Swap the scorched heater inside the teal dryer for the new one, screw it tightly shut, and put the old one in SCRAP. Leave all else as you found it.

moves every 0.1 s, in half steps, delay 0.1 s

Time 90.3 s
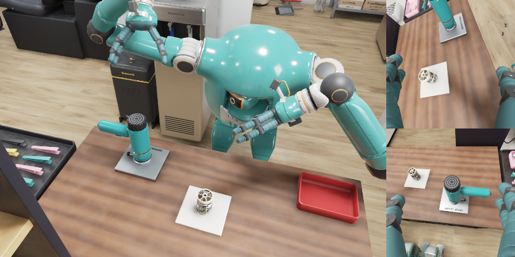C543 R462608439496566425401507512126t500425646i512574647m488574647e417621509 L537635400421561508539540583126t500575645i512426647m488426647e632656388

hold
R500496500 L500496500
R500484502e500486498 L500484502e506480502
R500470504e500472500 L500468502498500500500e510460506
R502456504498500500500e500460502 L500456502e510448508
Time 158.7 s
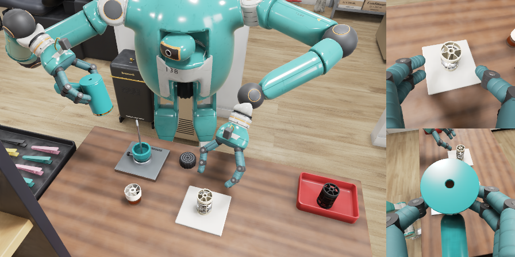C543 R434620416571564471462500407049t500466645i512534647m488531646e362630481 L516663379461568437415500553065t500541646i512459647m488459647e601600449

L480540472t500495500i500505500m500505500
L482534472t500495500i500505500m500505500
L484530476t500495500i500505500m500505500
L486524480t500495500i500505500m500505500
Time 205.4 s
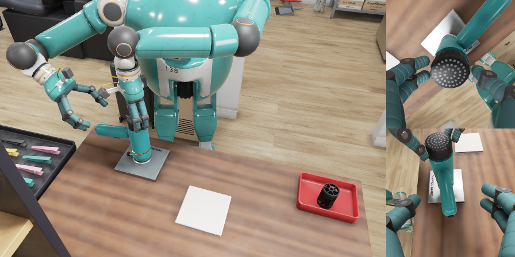C543 R429641418573565478471500404086t500448645i512550646m488551646e360635492 L460640413500600500437500577059t500539645i512463646m488463646e531589435

L500500500500392500500
L500500498498392500500
L500500500500392500500
L500500502500392500500
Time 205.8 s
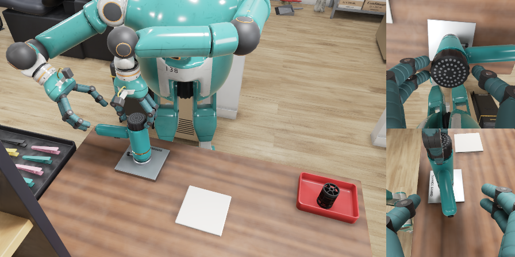C543 R429641418573565478471500404086t500448645i512550646m488551646e360635492 L460640413500600500400500506059t500539645i512463646m488463646e532588435

L500500500500394498500
L500500500500392498500
L500500500500392500500
L500500500498392500500
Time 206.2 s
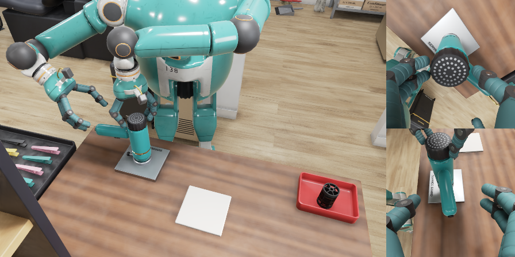C543 R429641418573565478471500404086t500448645i512550646m488551646e360635492 L460641413500600500427500432059t500539645i512463646m488463646e531587435

L500500500500392500500
L500500500500392500500
L500500498500392500500
L500500500500392498500
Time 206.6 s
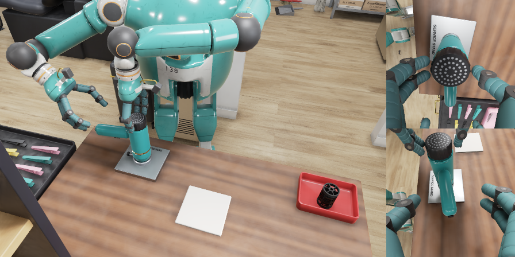C543 R429641418573565478471500404086t500448645i512550646m488551646e360635492 L460641413500600500490500401059t500539645i512463646m488463646e532586435

L502500500500392498500
L500500500500392500500
L500498500500394500500e502500498
L500500500500400500500
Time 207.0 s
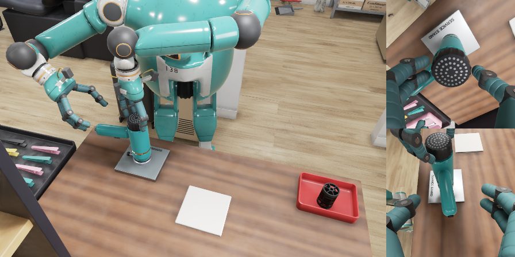C543 R429641418573565478471500404086t500448645i512550646m488551646e360635492 L460640413500600500573500431059t500539645i512463646m488463646e532584435

L500500500500438500500
L500498500498478500500
hold
hold
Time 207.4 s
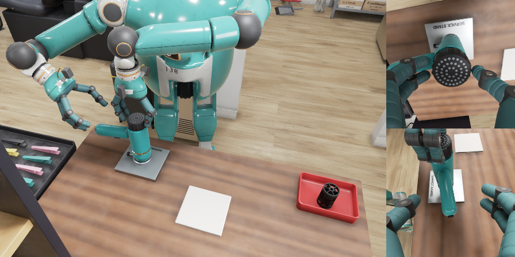C543 R429641418573565478471500404086t500448645i512550646m488551646e360635492 L460640413500600499589500455059t500539645i512463646m488463646e532584435

Lt500496500i500504500m500504500
L500500500500504500500t500495500m500505500
L500500500500506500500t500495500i500505500
L500500500500508500500t500495500i500504500m500505500
L500500500502514500500t500501500i500504500m500504500
